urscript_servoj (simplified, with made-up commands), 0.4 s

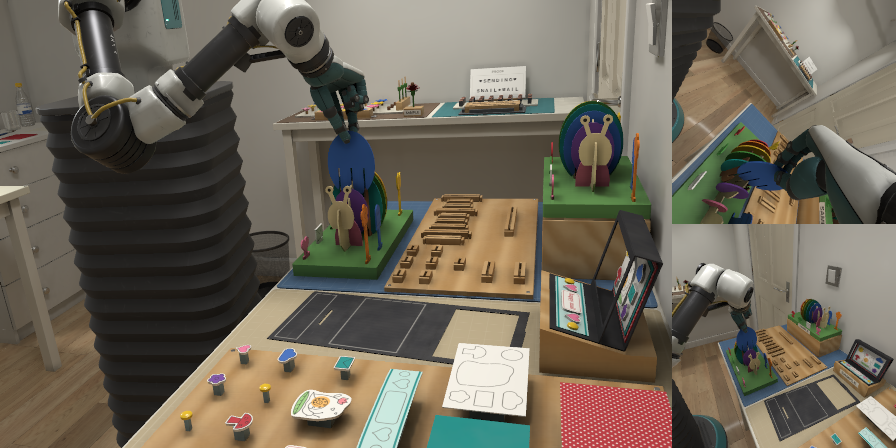R joints 16 37 118 76 -92 -55, 443 -247 197, 25 4 -97, 14 99 8, 0, tips 15 40 124, 23 53 125, 5 53 125, -10 43 56, -22 42 51. Torso joints 456. Base. Camera 605 -1265 383, -18 93 -31, 98 16 -9
servoj([0.2722, 0.6531, 2.0549, 1.3200, -1.6057, -0.9630])
rq_move(255)
set_thumb([0.015, 0.040, 0.124])
set_index([0.023, 0.053, 0.125])
set_middle([0.005, 0.053, 0.125])
set_ring([-0.010, 0.043, 0.056])
set_little([-0.022, 0.042, 0.051])
set_torso([0.456])
set_base([0.000, 0.000, 0.0000])

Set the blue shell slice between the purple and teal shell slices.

servoj([0.2383, 0.6244, 2.0294, 1.2838, -1.5875, -1.0123])
set_thumb([0.018, 0.057, 0.118])
set_index([0.021, 0.043, 0.121])
set_middle([0.006, 0.047, 0.121])
set_ring([-0.011, 0.043, 0.056])
set_base([0.000, 0.000, 0.0001])
